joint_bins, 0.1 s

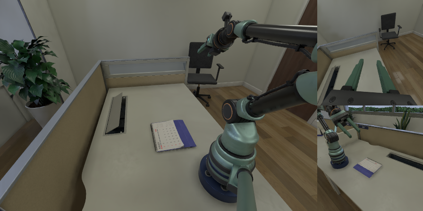R joints 50 -49 139 27 -163, 237 -285 403, 57 -69 -45, -82 -51 -26, 40. Camera 31 387 528, 49 -69 -53, -82 -57 0

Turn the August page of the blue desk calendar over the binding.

123 132 135 124 129 109
